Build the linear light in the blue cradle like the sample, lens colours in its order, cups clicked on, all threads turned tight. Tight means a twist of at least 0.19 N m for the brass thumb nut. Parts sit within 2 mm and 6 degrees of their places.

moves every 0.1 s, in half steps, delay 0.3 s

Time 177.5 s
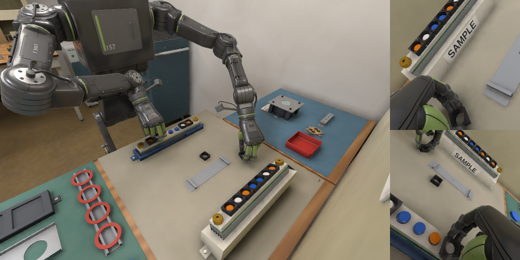C538 R464619394502600501568499426026t515526626i524566626m507567627r490540566l478539560e404551350 L548630380500600500473500596024t514473624i523434625m505434625r490457556l478458551e532554474

Rt503531488i498484495m499484494r500500497l501500497
Rr500500497
Rr500500497l500500498
Rr500500497l500500498
hold
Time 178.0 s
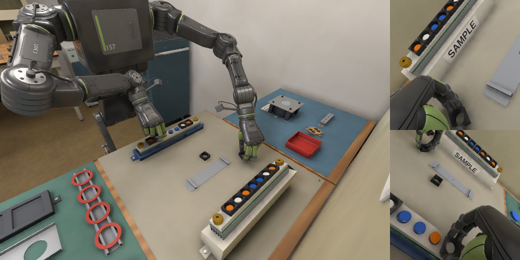C538 R464619394501600501568500426024t515528624i524567625m506567625r490540563l479539557e404551350 L548630380500600500473500596024t514473624i523434625m505434625r490457556l478458551e532554474

Rr500501497l500501498
hold
hold
R499500502500506500500r499501499l500501499
R499504502500512500500
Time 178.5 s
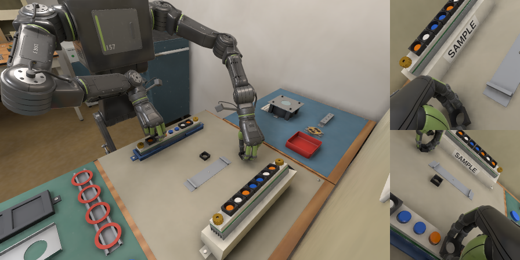C538 R464619394501600501568500426024t515528624i524567625m506567625r490540558l479540553e404551350 L548630380500600500473500596024t514473624i523434625m505434625r490457556l478458551e532554474

R499508502500510500500
R496514502r500501499l500501499
R494520500499504502500
R493524502
R493528502
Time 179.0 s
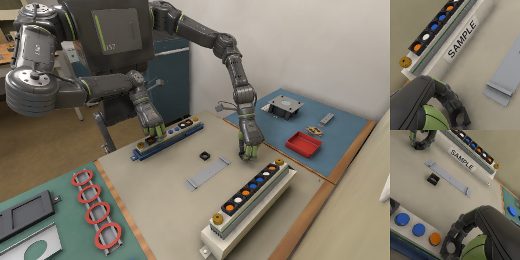C538 R464619394502600501563499422024t515528624i524566625m506567625r490541557l478541552e405553351 L548630380500600500473500596024t513473624i523434625m505434625r490457556l478458551e532554474

R492532501502502501500
R490532502
hold
R490530502
hold
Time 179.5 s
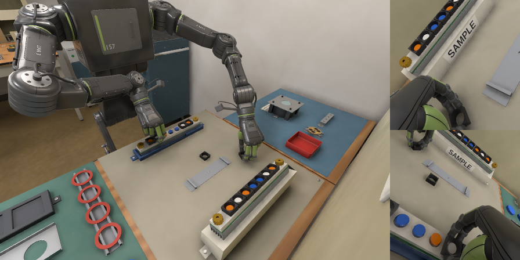C538 R464620394503600500561498421024t514527624i524565625m506566624r490542556l478542551e406554352 L548630380500600500473500596024t513473624i523434625m505434625r490457556l478458551e532555474

R490528502
R492518504502498504500e495514503
R492506504502494504500
R493500505
R493498505
hold
R496498505t502524492i498488496m500488495r500501500 L499496502
Rt500508498i499496499m500496499 L497478500
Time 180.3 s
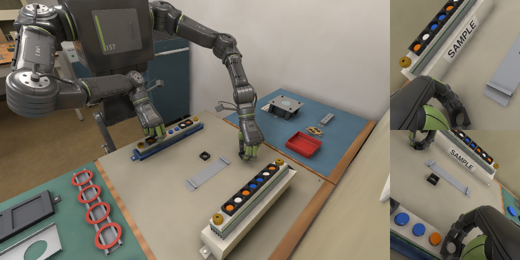C538 R464619394502600500563499423024t515528624i524566625m506567625r490542556l478542551e405554351 L548630380500600500473500596024t513473624i523434625m505434625r490457556l478458551e532555474

Rt500499500i500501500m500501500r500499500 L492458504
R495496503t500497500i500503500m500503500r500499500 L460450516500498500500e515472523
R493492502t500495500i500504500m500504500 L428456533500494500500
R492480494t500492500i500507500m500507500r500500503l501498502 L407468542500488500500
R488468480500498500500t500494500i500506500m500506499r500499504l500499503 L402480545502480501500
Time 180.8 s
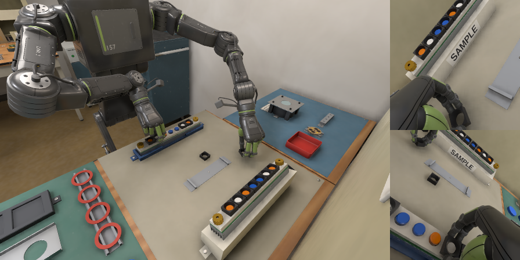C538 R463619394502600500563499423027t515526624i524568625m506569626r490542556l478542551e405554351 L547624380500600500473500596024t513473624i523434625m505434625r490457556l478458551e533553475

R476468448500488500500i500503500m500502500r500499507l501498506 L400486544502476501500
R464476422500476500500i500499500m500499500r500499506 L399486543500474500500e495518506
R457482414500470500500l500500502 L396486543500472500500
R458482417500466500500r500500502l500500502 L396484543502472501500
R458482420500466500500r500500502 L399486545502474501500
